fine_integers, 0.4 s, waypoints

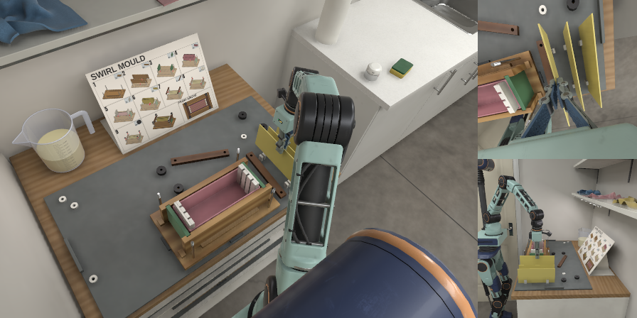R 425 -356 155, 0 4 -100, 0 -100 -4, 2. Base. Camera -1 222 1052, 42 -39 -82, -60 -80 8
42493,-35565,15521,-31050,-47,-7,177,0,0,0

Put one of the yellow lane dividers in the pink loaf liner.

42539,-32604,24445,-30967,2642,-36,34,-13,-12,0
